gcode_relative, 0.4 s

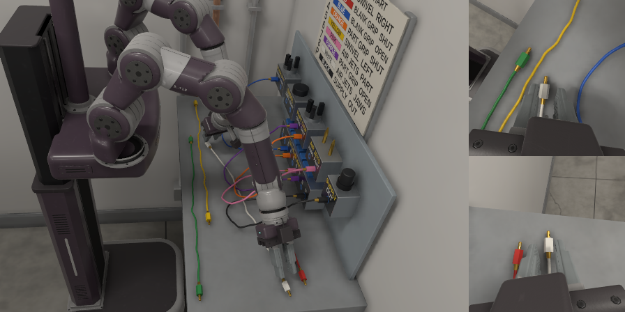R 452 -431 50, 19 -64 -75, -95 -30 2, 24. L 316 96 52, -17 48 -86, 94 34 0, 24. Base. Camera 175 -955 888, 16 74 -65, 99 -13 9

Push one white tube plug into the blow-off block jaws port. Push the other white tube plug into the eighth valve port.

T1 G91 G1 X3.5 Y-10.0 Z-19.1 A0.3 B-0.1 C-3.1 S24.4
T2 G91 G1 X-1.1 Y0.0 Z-22.3 A-0.5 B-0.7 C2.3 S24.4
